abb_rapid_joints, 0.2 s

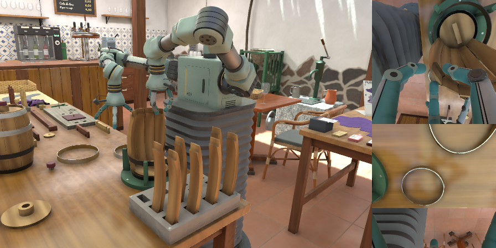R joints 105 52 -107 127 -115 96 -15, 391 -232 149, -1 0 -100, -50 -87 0, 142, tips 0 -108 127, 96 55 129, -95 55 129. L joints 126 19 -107 122 -78 78 99, 324 21 261, -11 -7 -99, 86 50 -13, 34, tips 0 25 147, 21 -12 147, -21 -12 147. Torso joints 372. Base. Camera 966 925 545, -63 -72 -30, -76 65 3
T_ROB_R: MoveAbsJ [105.1,51.8,-107.1,127.3,-114.7,96.3,-15.4], vmax, fine, tool0;
T_ROB_R: g_MoveTo 142.1;
T_ROB_R: Set_thumb [0.0,-108.3,127.4];
T_ROB_R: Set_index [95.6,54.5,128.7];
T_ROB_R: Set_middle [-94.6,54.8,129.2];
T_ROB_L: MoveAbsJ [126.0,18.5,-106.6,121.9,-77.6,78.1,99.1], vmax, fine, tool0;
T_ROB_L: g_MoveTo 33.5;
T_ROB_L: Set_thumb [0.0,25.3,146.8];
T_ROB_L: Set_index [21.3,-12.3,146.5];
T_ROB_L: Set_middle [-21.2,-12.3,146.8];
Set_torso [371.9];
Set_base [0.0,0.0,0.0];

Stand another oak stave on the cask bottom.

T_ROB_R: MoveAbsJ [105.1,51.8,-107.0,127.4,-114.7,96.3,-15.3], vmax, fine, tool0;
T_ROB_R: Set_thumb [0.0,-109.1,126.6];
T_ROB_R: Set_index [95.7,54.7,128.5];
T_ROB_R: Set_middle [-96.1,54.9,127.8];
T_ROB_L: MoveAbsJ [127.9,20.2,-105.9,119.9,-75.8,81.8,93.7], vmax, fine, tool0;
T_ROB_L: g_MoveTo 32.9;
T_ROB_L: Set_thumb [0.0,24.8,146.7];
T_ROB_L: Set_index [21.4,-12.4,146.6];
T_ROB_L: Set_middle [-21.5,-12.4,146.4];
